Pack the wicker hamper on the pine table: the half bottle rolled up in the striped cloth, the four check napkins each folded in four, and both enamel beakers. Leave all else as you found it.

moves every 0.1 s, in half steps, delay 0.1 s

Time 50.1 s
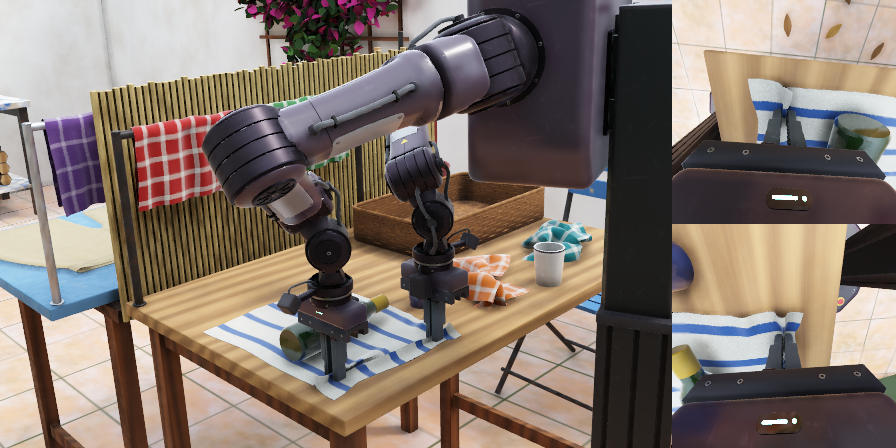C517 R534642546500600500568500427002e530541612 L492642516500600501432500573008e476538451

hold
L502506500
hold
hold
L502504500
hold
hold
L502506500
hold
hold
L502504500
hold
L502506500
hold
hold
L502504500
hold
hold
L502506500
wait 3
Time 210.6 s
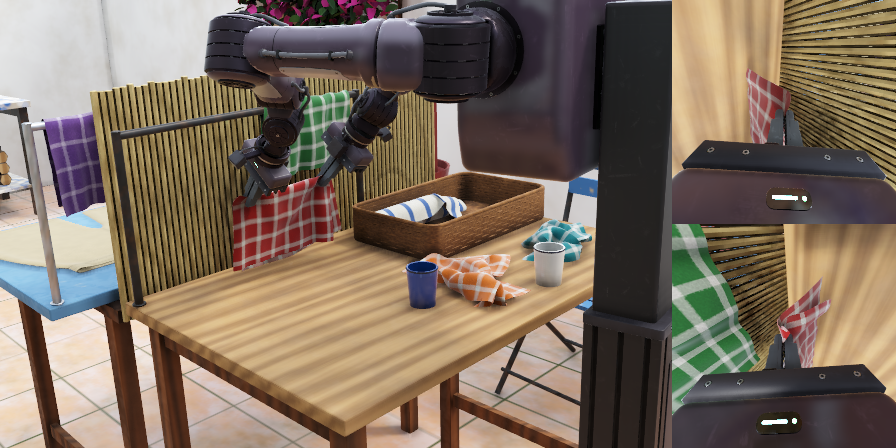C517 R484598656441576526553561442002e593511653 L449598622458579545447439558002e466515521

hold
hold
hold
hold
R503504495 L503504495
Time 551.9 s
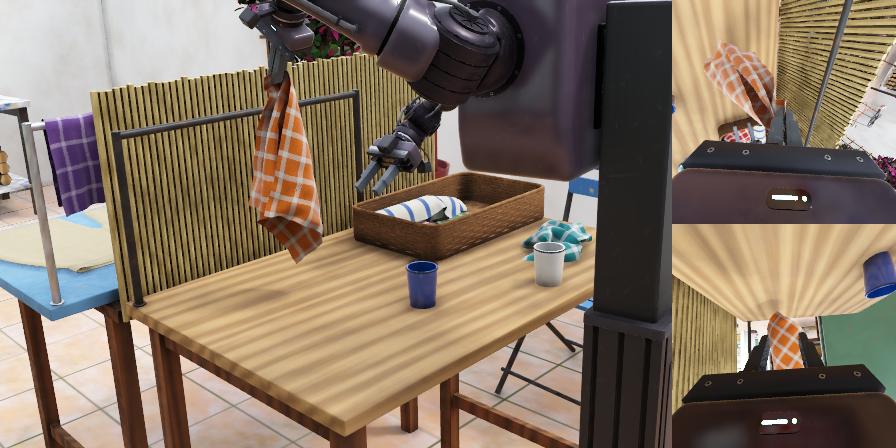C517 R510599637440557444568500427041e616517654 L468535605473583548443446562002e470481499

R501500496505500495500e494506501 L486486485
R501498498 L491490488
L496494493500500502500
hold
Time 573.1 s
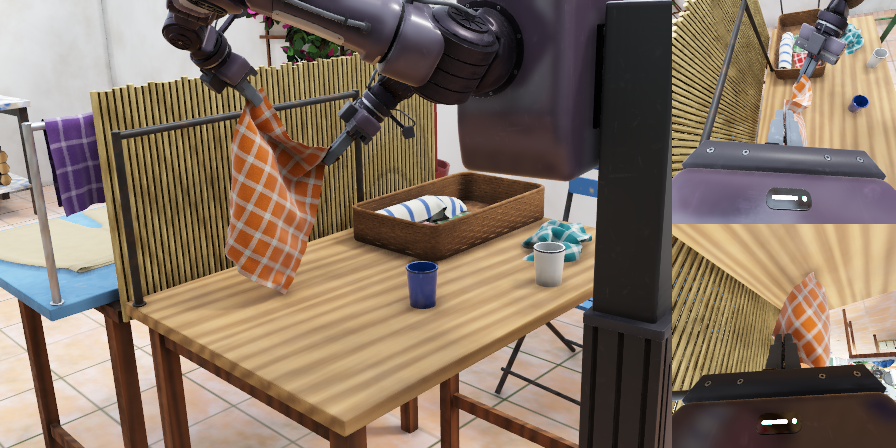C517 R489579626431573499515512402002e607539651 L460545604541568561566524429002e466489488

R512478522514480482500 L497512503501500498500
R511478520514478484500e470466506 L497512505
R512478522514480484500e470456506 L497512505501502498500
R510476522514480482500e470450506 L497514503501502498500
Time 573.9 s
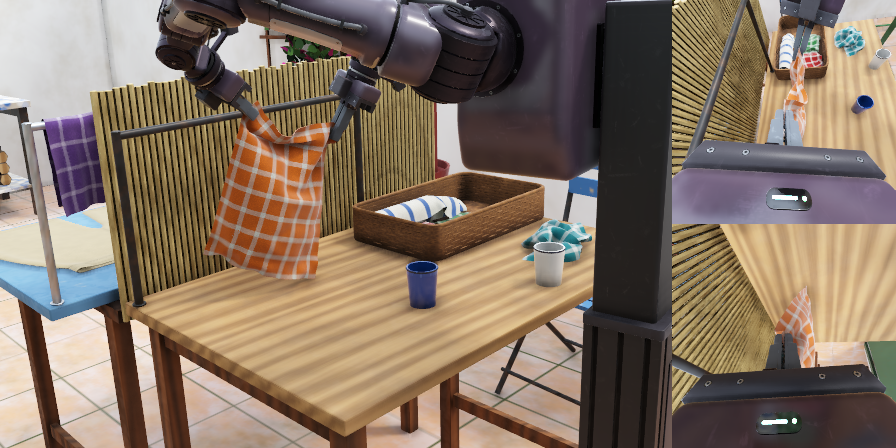C517 R493570637454589499548524416002e595521653 L457552606544565561566522428002e464493492

R497474521519492479500e444440483 L494514510
R497476521522492480500e449430478 L494516510501500498500
R497476521521492478500e449420470 L494514510501502498500
R497474521520494480500e452424465 L494512508501502498500
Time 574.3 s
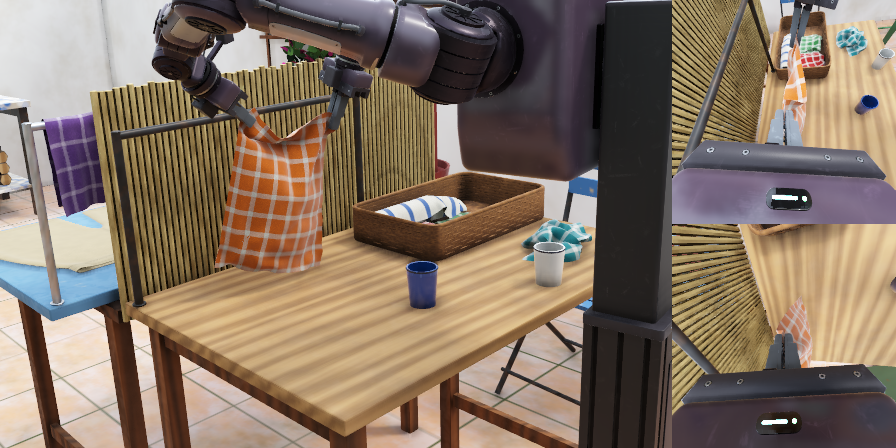C517 R493565642469595510559527424002e585507650 L455556609546564562567521429002e464495495

R500480516515496486500e461444469 L495510505
R501486512510496489500e473466476 L499508504
R503492505505498495500e482484486
hold
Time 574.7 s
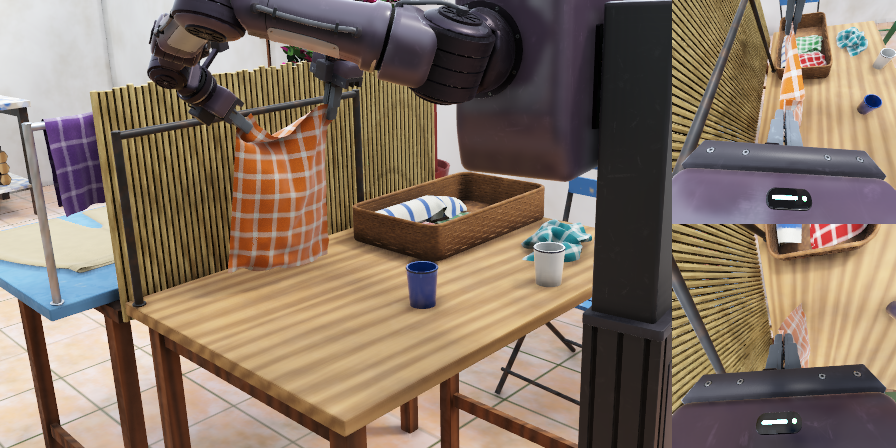C517 R492561646480596519565528429002e578494644 L453558611547563562566521428002e463497498

hold
R502500500
hold
L501498498500500498500
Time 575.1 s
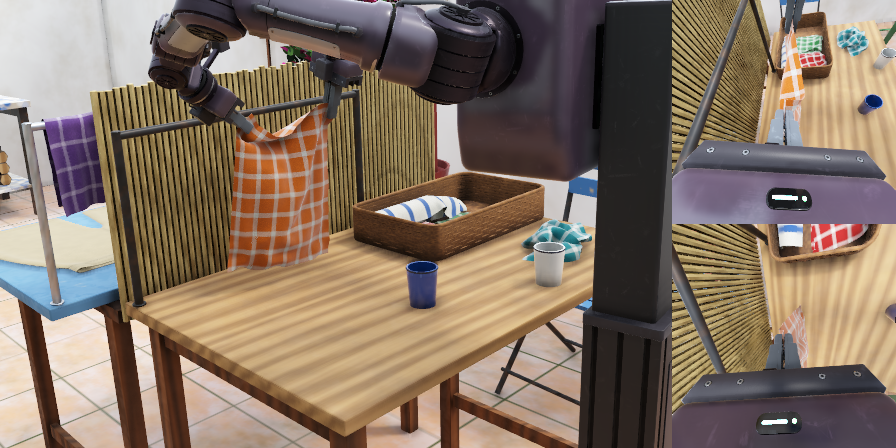C517 R492560646481596520565528429002e577493644 L454558611547563562566521428002e463497498

hold
hold
hold
hold
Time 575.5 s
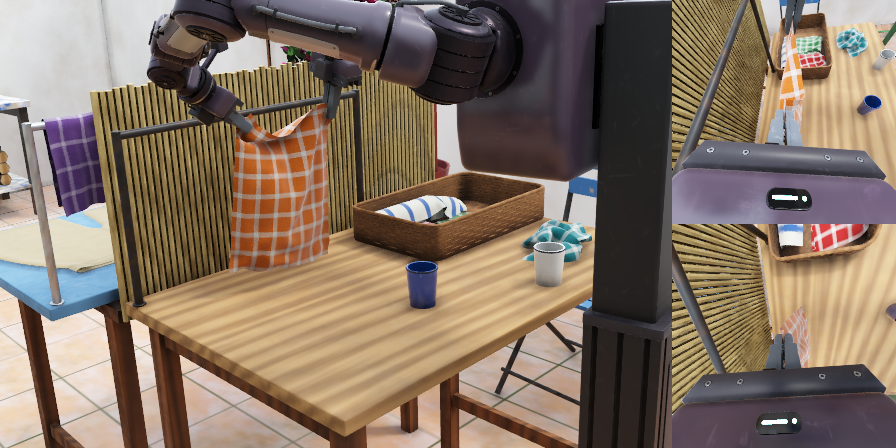C517 R492561646481596520565528429002e577493644 L453558611547563562566520428002e463497498

hold
R501500498
hold
hold
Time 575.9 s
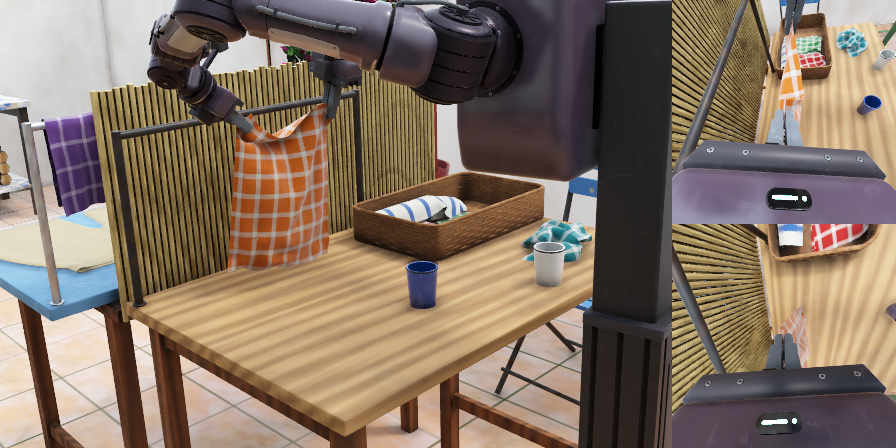C517 R491561646481596520565528429002e577493644 L453558611547563562566520428002e463497498

R504498499
hold
hold
hold
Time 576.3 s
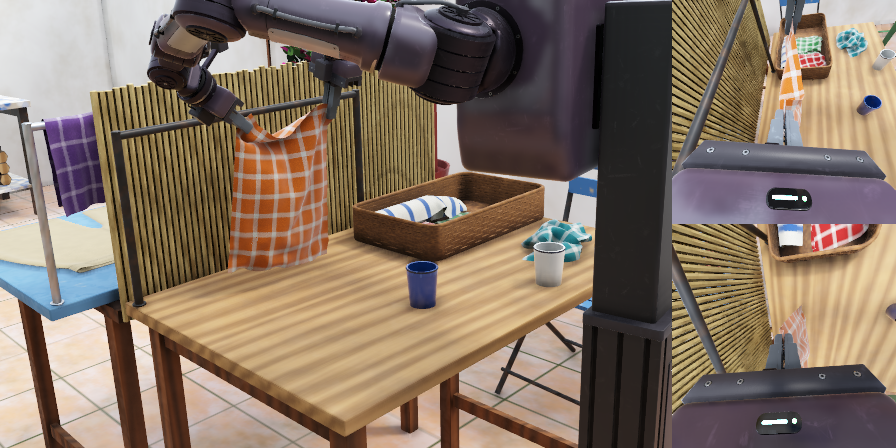C517 R492561646481596520565528429002e577493644 L453558611547563562566520428002e463497498

hold
hold
hold
hold
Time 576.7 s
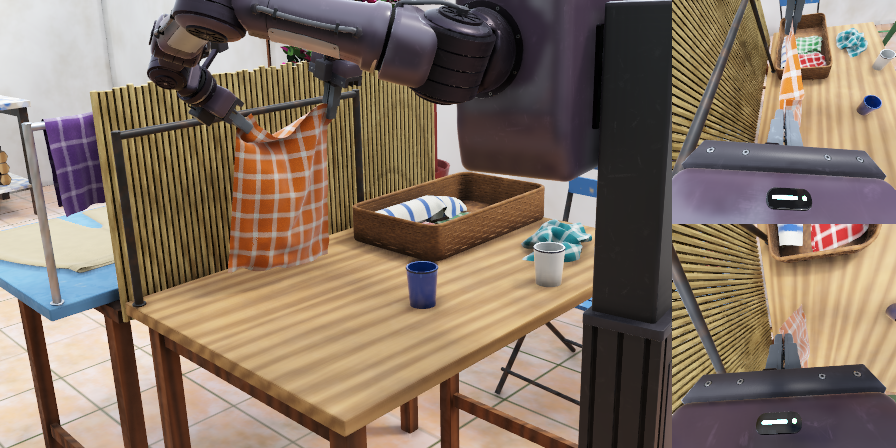C517 R492561646481596520565528429002e577493644 L453558611547563562566520428002e463497498

hold
R504504499 L501504496502500501500
R508512498500500498500e497496497 L500512494507500502500
R512520497e497490495 L501522487509500502500
R513524493498498499500e499490496 L502528483506500500500
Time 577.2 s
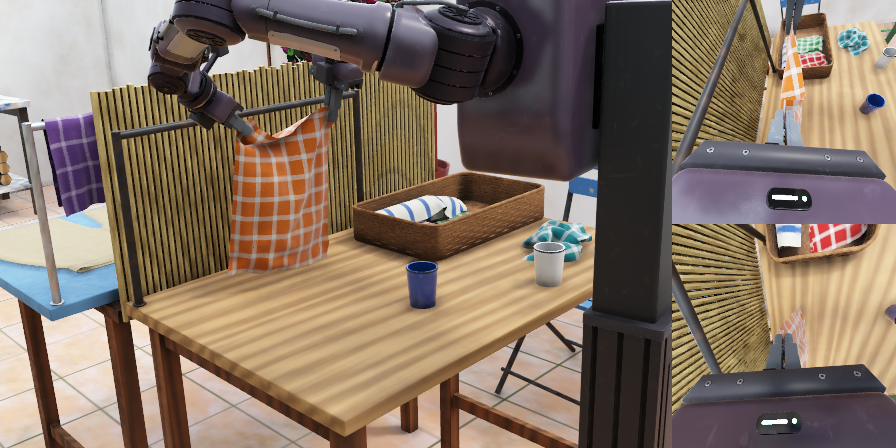C517 R492563646482596520565527429002e577493644 L453561610547561564566523429002e463498497

R517528487497500497500e501492498 L509528479504502499500
R522528482497500497500e499492496 L517528479
R524528479497500497500e501490496 L521528478498500499500
R523528478495500497500e501490496 L523526476495500497500
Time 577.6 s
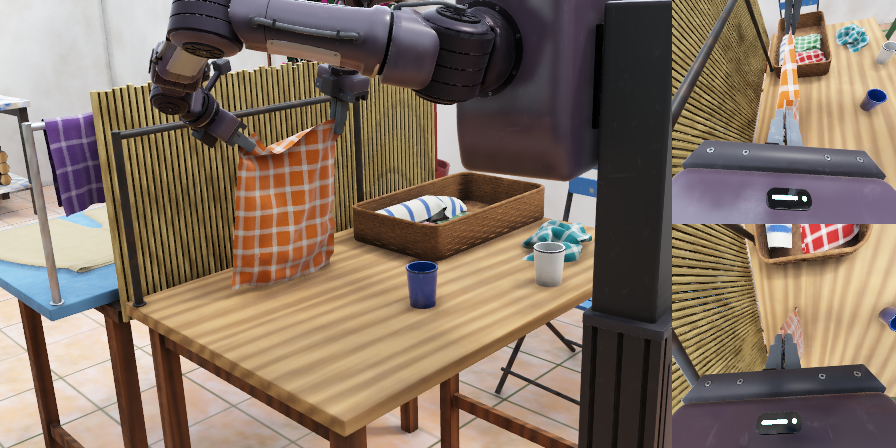C517 R496569643484597518566524429002e579490643 L455567606548560565566524429002e462502492

R523526478e499492496 L523526476497500497500
R525528477498500499500 L523528478497500497500
R523528478497500497500 L523528478
R523528478 L521528478498500499500
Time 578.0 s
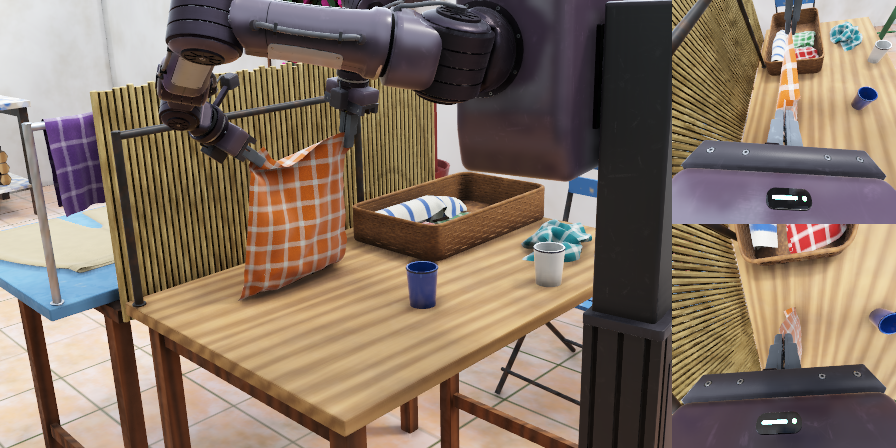C517 R501576638486598516566521428002e580489643 L460574601549560563567521428002e461503489

R524528479497500497500 L523528478497500497500
R523528478 L523528478
R523526478498500499500 L521526478498500499500
R523526478495500497500e499508502 L523526478495502497500
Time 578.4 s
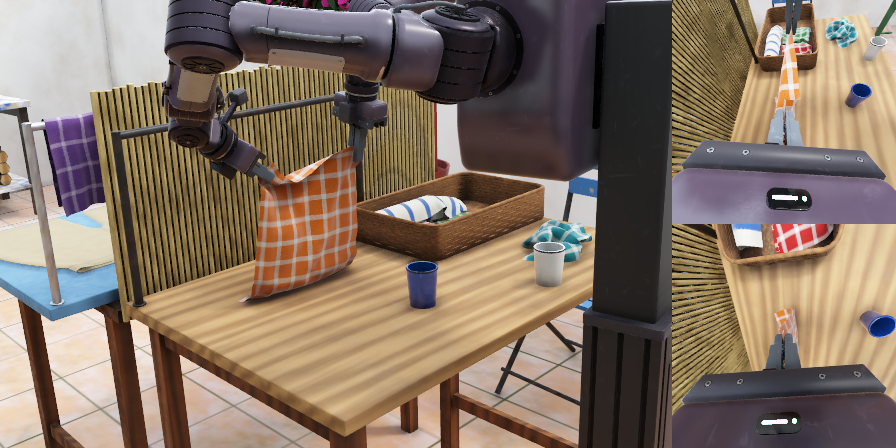C517 R505582633488598514567518428002e581492645 L464580596550560562567519428002e461506485

R523528478 L523528478e497524488
R521528478498498499500 L523528478498500499500
R523528478497500497500 L523526476497500497500
R523526478497500497500 L523526478
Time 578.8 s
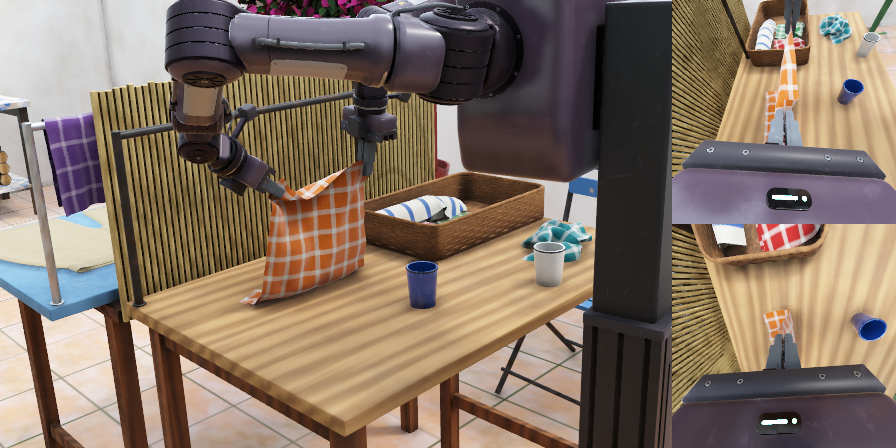C517 R509589629490599511567515428002e581494646 L469587591551561561567515428002e461509482

R524528479 L523528478498500499500
R524528479498500499500 L523528478498500499500
R523528478 L521528478498500499500
R523528478498500499500 L521528478498500499500e499524490
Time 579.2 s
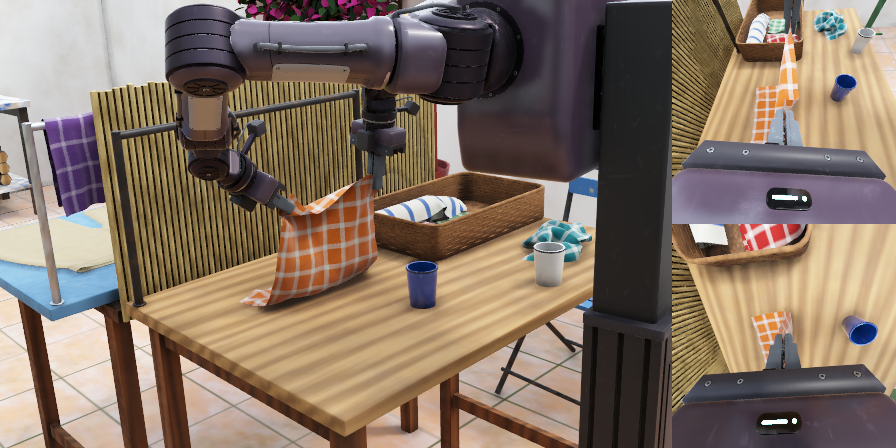C517 R514595624491599510567513427002e581497647 L473593586552561560567513427002e461512479

R521528478498500499500 L521526478498500499500
R521528476497500497500 L523528478498500499500
R521526478 L523528478497500497500
R523526478498500499500 L521528478
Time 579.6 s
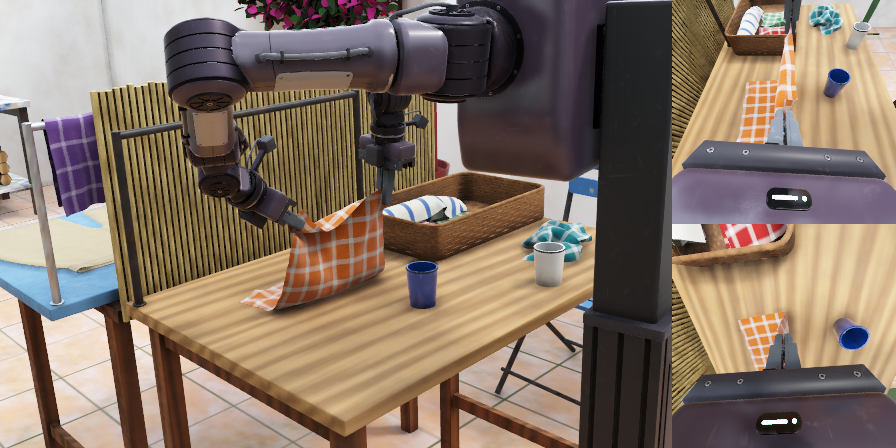C517 R518602619493599508568511427002e580500647 L478600581553561558568511427002e462516476

R523528478 L523526478
R522528480498500499500 L523526478498500499500
R522526480 L520526480
R518526483498498499500 L518528483498500499500
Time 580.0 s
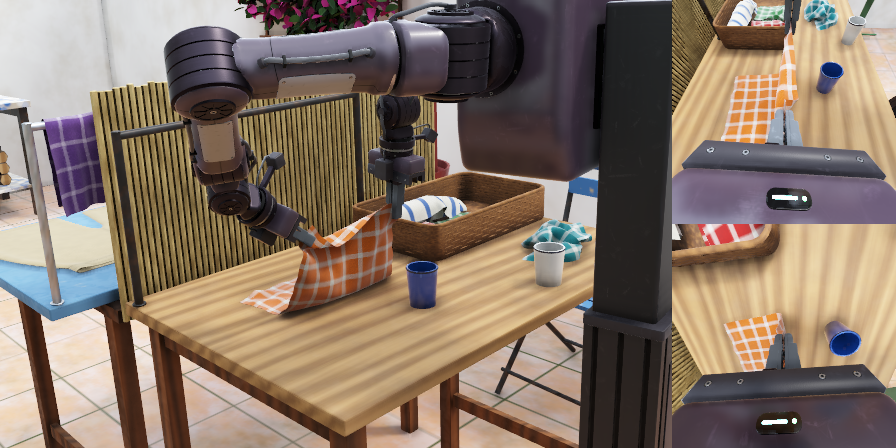C517 R523608614494600507568509427002e580504648 L482606576554561558568509427002e462518473

R508524492498500499500 L510524491497500497500e498520507
R499522504498500499500 L499520504e498520515
R489518515498500499500 L489518515498500499500e493516529
R481514523498500499500 L481514521e491512535
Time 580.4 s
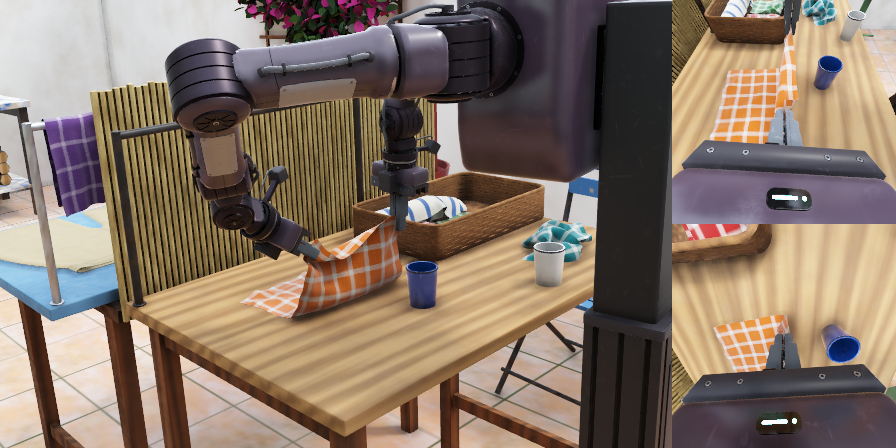C517 R524614613496600505568507427002e579508648 L483612576555561557568507427002e462522474

R478514526498500499500 L478512526498500499500e495512536
R478514526 L476514527e494514541
R478514526500500498500 L478514526
R477514524 L480516526498500499500
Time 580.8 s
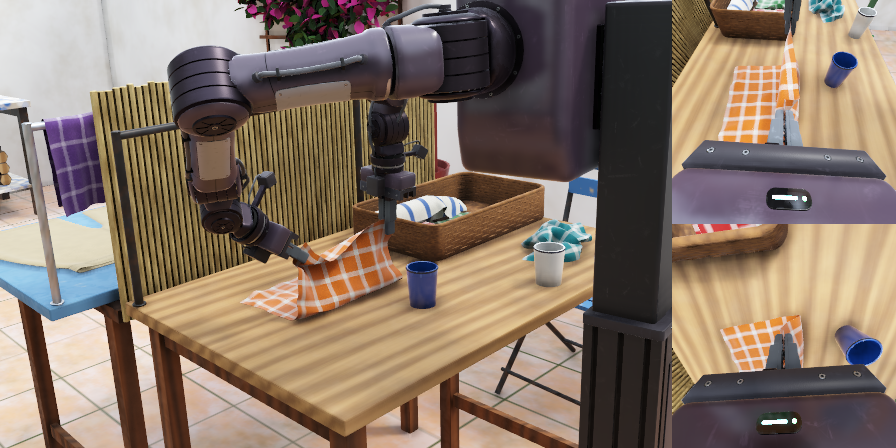C517 R518617619497600503568505427002e577509648 L477615582556561556568505427002e461524481

R479516524498500499500 L477516524
R479520524 L477518524
R479522524 L479520524
R481522523500500500500 L481522523498500500500
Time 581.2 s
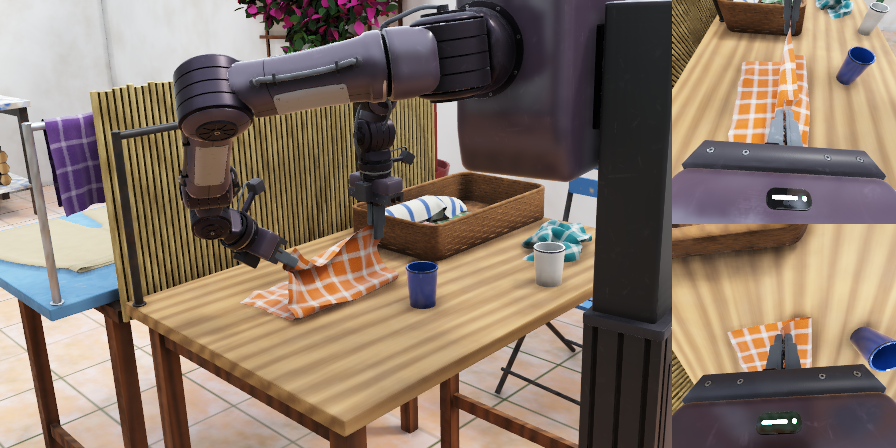C517 R513622625498600502568503427002e573512647 L472620587556561555568503427002e460527489

R481522523 L481522523498500499500
R479522524498500499500 L479522524
R479522524 L481522521
R481522521 L481522521498500500500
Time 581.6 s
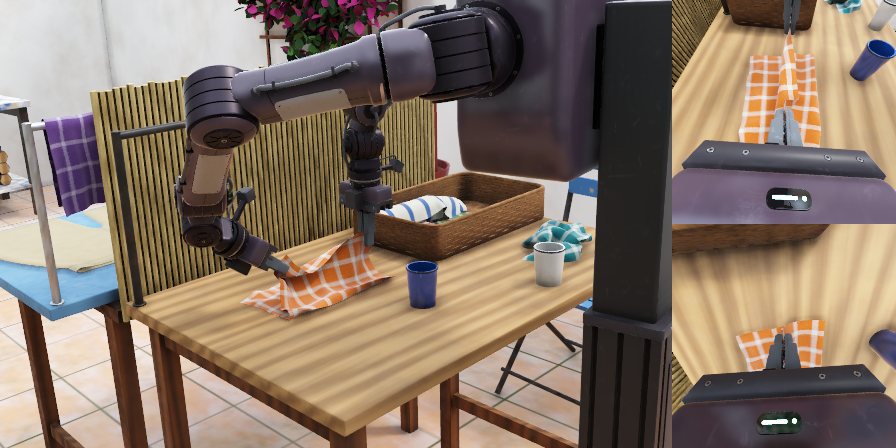C517 R508627631499600501568501427002e570516645 L467625593557562554568502427002e461531498

R483522521500500500500 L481522521498500499500
R481520521 L481520521
R486514516500500500500 L486514518
R490508511 L492510510
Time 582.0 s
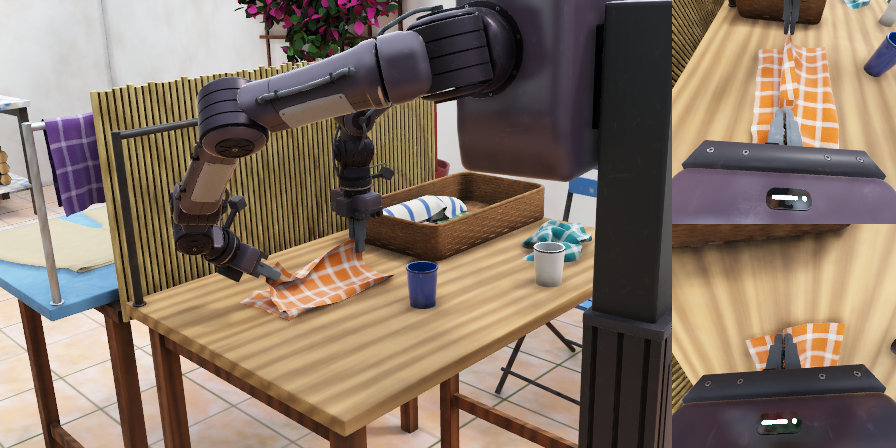C517 R503632636500600501568501427002e566520642 L462630598558562554568501426002e463536507

R497504505500500500500 L497504503
hold
hold
hold
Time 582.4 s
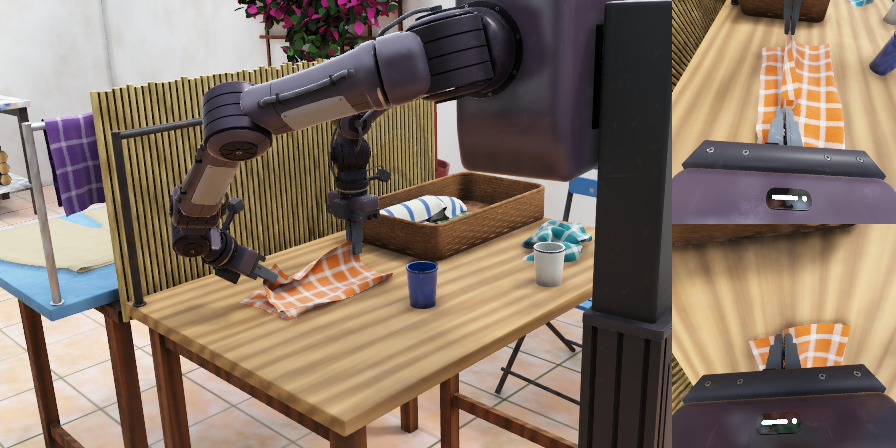C517 R502633636500600501568501427002e564521641 L461631599557562554568501427002e464538510

hold
hold
R502498501 L504498501
hold
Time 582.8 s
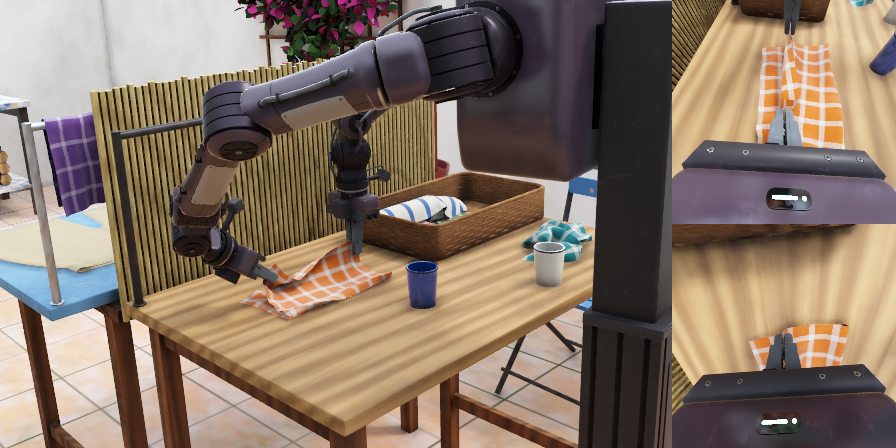C517 R502633637500600501568501427002e564521641 L461631599557562554568501427002e464538510

hold
hold
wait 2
R505494495 L505494495
R508488492 L508488490500498500500
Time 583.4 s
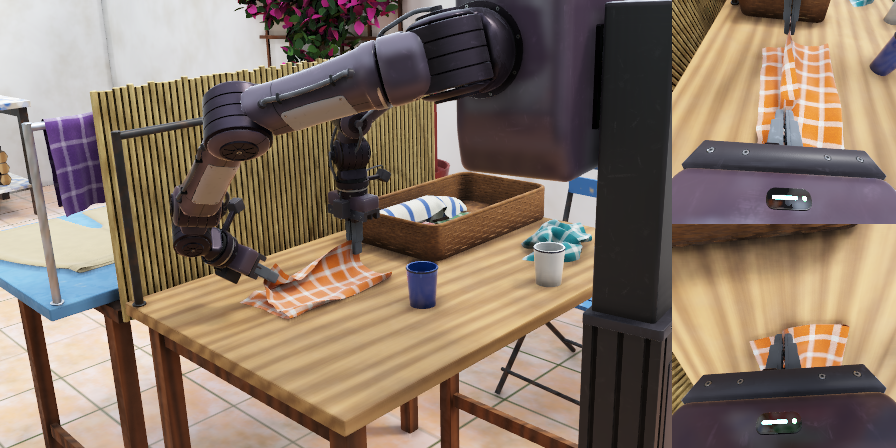C517 R502633637500600501568501427002e564521642 L462631599557562554568501427002e465538510

R511482485500498500500 L512480482500496500500
R513480480500496502500 L516476475
R515478480502496501500e505482503 L516472473502498501500
R515476480502496501500 L518472475502496501500
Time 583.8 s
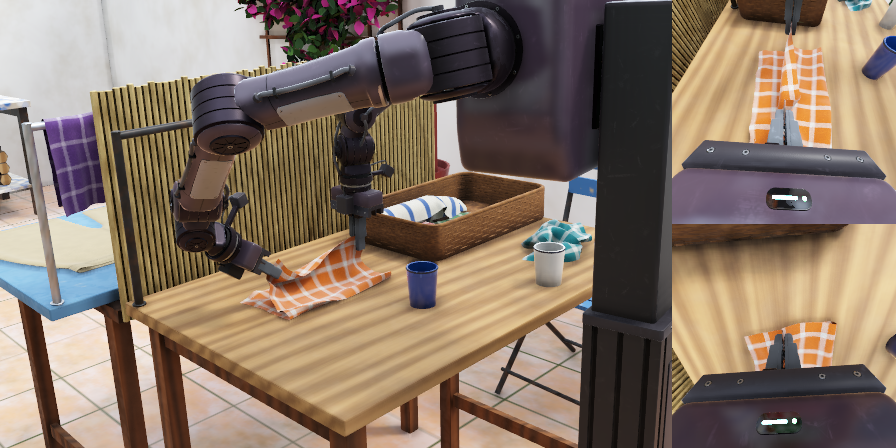C517 R504629633499600501570502428002e566519643 L464627595556562555569501428002e462535503

R513476478 L518472475502496501500
R515476480500496502500 L516472475502498501500
R515478480 L516474475500498502500
R515478480500496502500 L518476475500496502500
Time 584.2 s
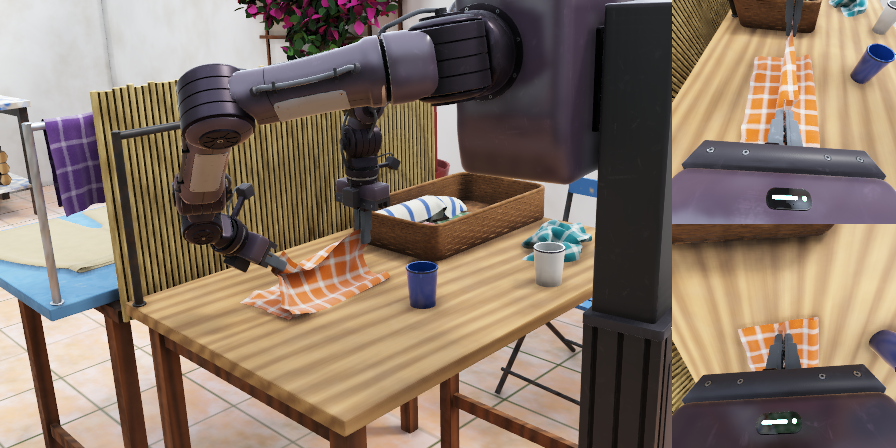C517 R507624629497600502572504430002e569515644 L467621590553562558571504430002e461530493

R517480479 L518476475
R517482477502498501500 L520478474502498500500
R519486477 L522482474
R521490476 L524484471
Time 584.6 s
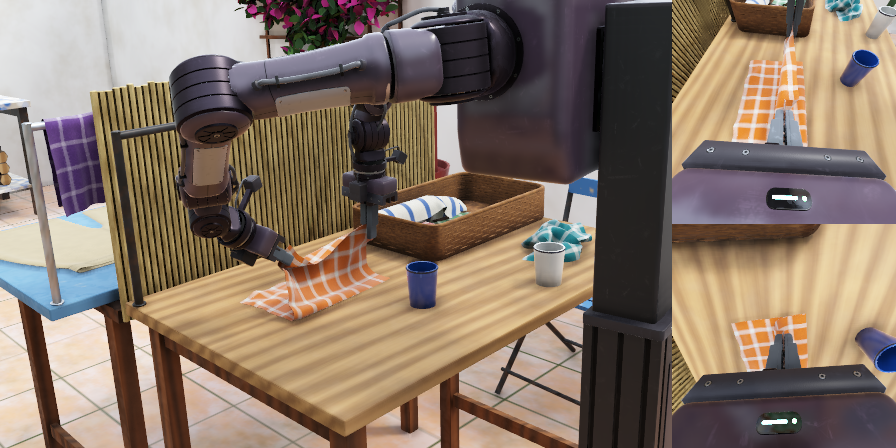C517 R510620624496600504573505432002e571512645 L471616584552561560573505432002e461527484

R521492476 L525486471500500502500
R521492476 L525486471
R521490476 L524486471
R521492476500500502500e502492501 L525488471
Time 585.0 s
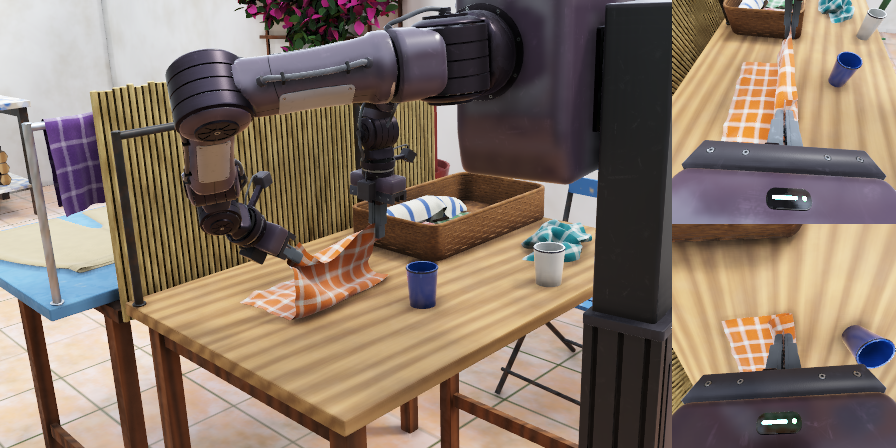C517 R514618619496600504573505431002e573511646 L476613578551561560573506432002e462525475

R519494477 L524490473
R515498480 L519494477
R508508490 L511510487
R500516500 L501522498
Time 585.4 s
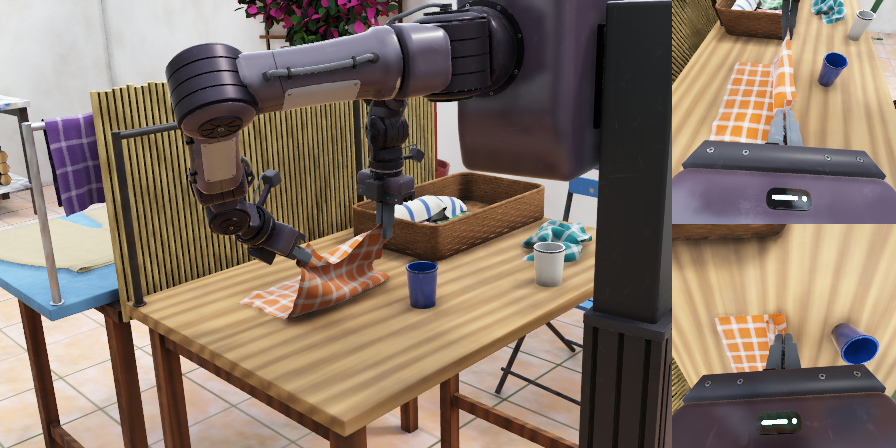C517 R517618614495600504573506432002e574510646 L480612572551561560573506432002e464523469

R495524505500500498500 L495532503
R492526508 L496536507
R490524509 L494532510500500498500
R488520511498500500500 L490528511498500499500
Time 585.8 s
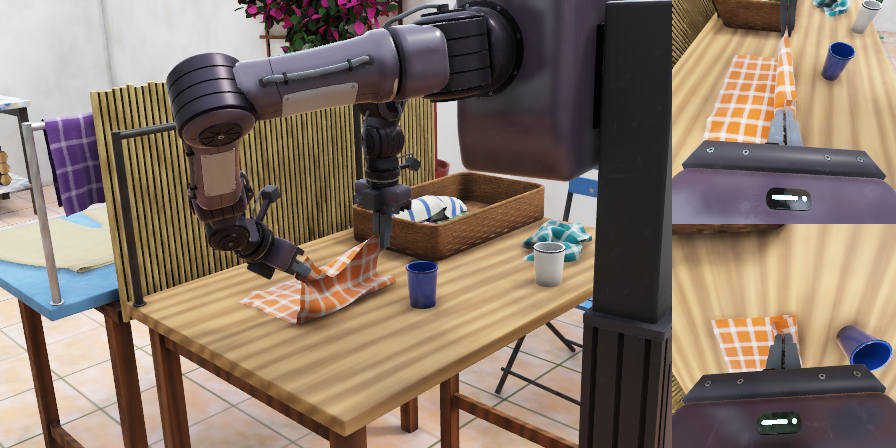C517 R515623615497600504573505431002e571513646 L479620573552561560573505432002e463526473

R486520516498500499500 L485524514
R482518519498500499500 L481520521498500499500
R478516520498500499500 L479520524
R479516522 L479518524498498499500
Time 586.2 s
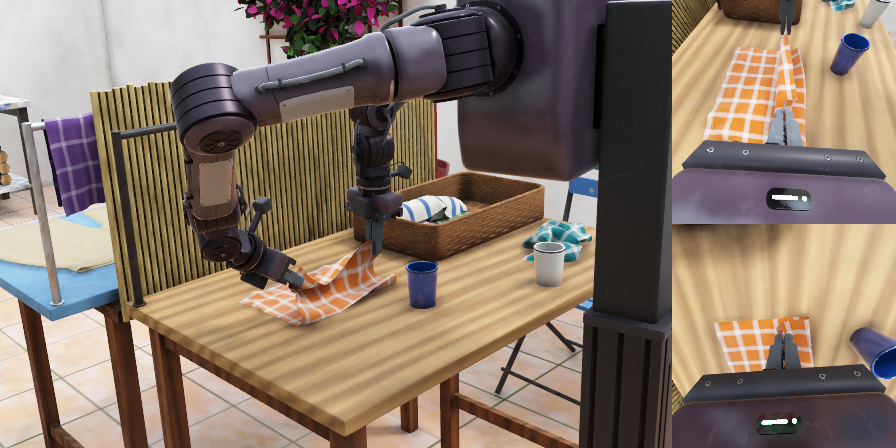C517 R511628619498600502573503431002e569516645 L475625577553561559573503432002e462529479

R479516522498500499500 L479518522498498499500
R481516521 L478518520498500499500
R481516521500500498500e475510484 L479518522498500499500
R479516522500498498500e470508481 L479516524
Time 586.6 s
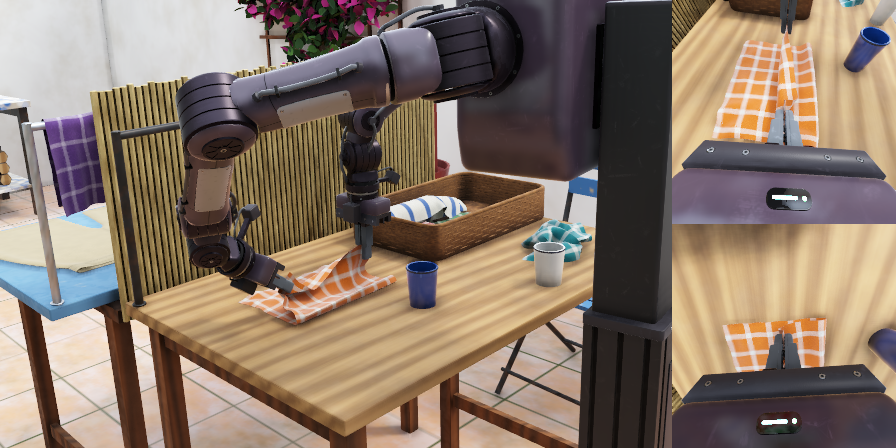C517 R506632624499600500573501431002e566519643 L469630582554562558573501432002e461533487

R477512522 L477512524
R477510524498500500500 L477510524500500500500
R477508524 L477508524
R477508524 L475508525
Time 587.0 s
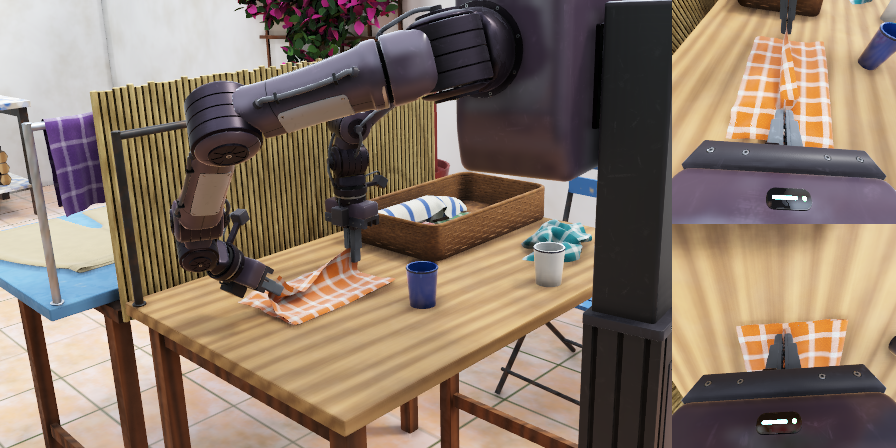C517 R500635629500600499573499432002e561521639 L464633588554561558573500432002e462536495

R475508525 L475508525
R475508525 L475508525
R475508523 L476506527
R475506525 L477506524
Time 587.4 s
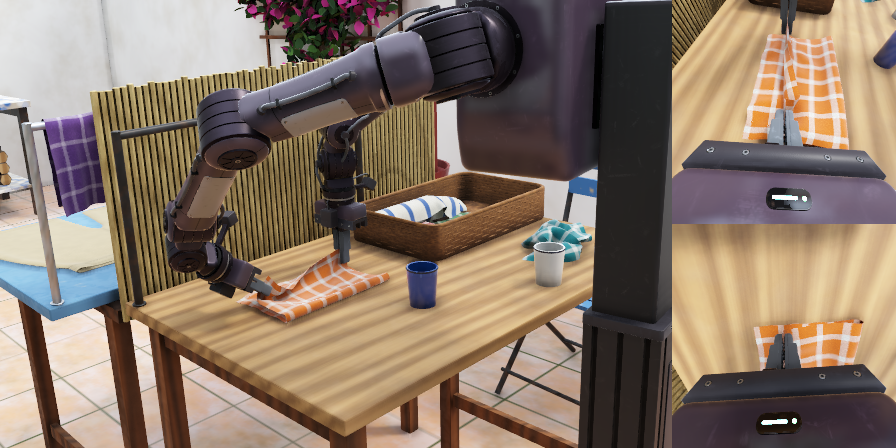C517 R494637635500600499573500432002e557524636 L458635593554561558573500432002e464540504

R479508524e477530475 L479510522
R482510519e477534473 L481512521
R489512513 L489510515
R496510507 L498508507
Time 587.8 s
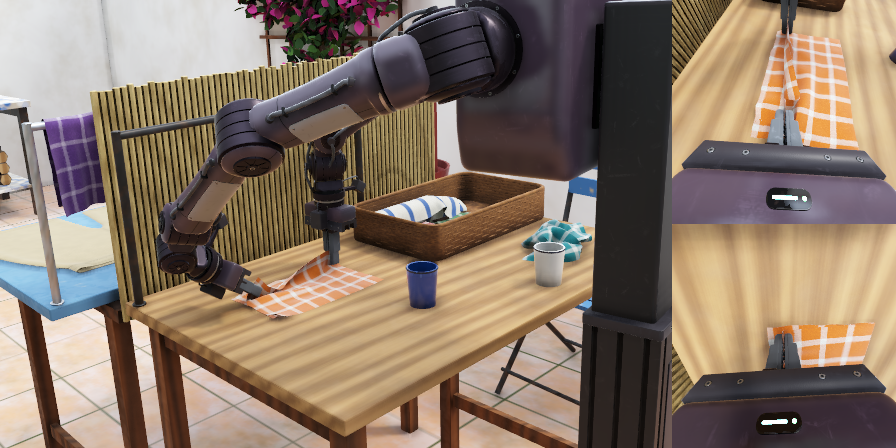C517 R489640640500600499573500432002e553529631 L452638599554561557573500431002e468545513

R500506502 L500504500
hold
hold
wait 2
R504500501497500497500 L500500500
